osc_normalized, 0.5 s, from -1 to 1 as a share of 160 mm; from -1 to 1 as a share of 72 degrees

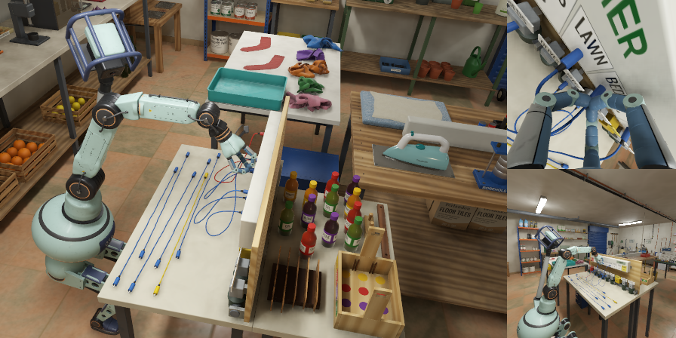R 638 20 231, 63 -3 -77, 35 -88 32, 0, tips 0 -9 134, 3 2 130, -9 6 135. Base. Camera 792 -1214 1165, -9 79 -60, 98 17 8

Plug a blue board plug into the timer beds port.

[-0.007, 0.001, -0.001, 0.000, 0.000, 0.000, 0.78, 0.000, -0.171, 0.089, 0.177, 0.101, 0.120, -0.187, 0.106, 0.134, -0.002, 0.000, 0.000]
